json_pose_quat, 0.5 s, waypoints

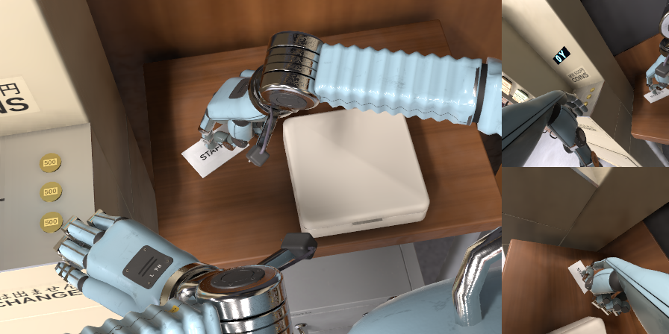R 492 -348 53, -40 -11 -91, 92 0 -40, 0, tips 35 119 86, 32 167 127, 6 63 69, -9 58 62, -21 58 57. L 425 -79 220, 0 0 -100, -100 0 0, 108, tips 16 -23 126, 25 -155 127, 6 -155 127, -11 -156 122, -28 -156 103. Camera 132 60 952, 33 -37 -87, -80 -60 -5
{"right": {"position": [0.492, -0.348, 0.053], "rotation": [0.108, -0.683, -0.699, 0.182], "gripper": 0.000, "thumb": [0.035, 0.119, 0.086], "index": [0.032, 0.167, 0.127], "middle": [0.006, 0.063, 0.069], "ring": [-0.009, 0.058, 0.062], "little": [-0.021, 0.058, 0.057]}, "left": {"position": [0.425, -0.079, 0.220], "rotation": [0.000, 0.708, -0.707, -0.001], "gripper": 0.108, "thumb": [0.016, -0.023, 0.126], "index": [0.025, -0.155, 0.127], "middle": [0.006, -0.155, 0.127], "ring": [-0.011, -0.156, 0.122], "little": [-0.028, -0.156, 0.103]}}

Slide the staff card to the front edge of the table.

{"right": {"position": [0.492, -0.347, 0.048], "thumb": [0.035, 0.120, 0.085], "index": [0.032, 0.167, 0.128], "ring": [-0.010, 0.058, 0.063], "little": [-0.021, 0.058, 0.056]}}
